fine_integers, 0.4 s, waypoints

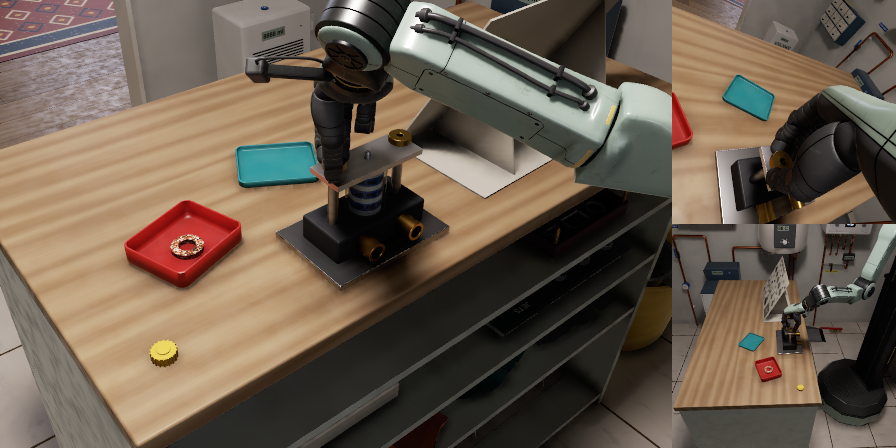R 632 85 148, 2 0 -100, 58 -81 1, 19, tips 21 37 149, 31 74 150, 8 77 150, -13 52 68. Camera 208 685 628, 45 -64 -62, -81 -58 2
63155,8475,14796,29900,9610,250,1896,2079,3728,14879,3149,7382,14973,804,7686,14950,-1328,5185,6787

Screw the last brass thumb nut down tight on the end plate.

63100,8187,14869,31283,2158,3,1802,2111,3654,14886,3144,7466,14970,805,7684,14949,-1327,5193,6790
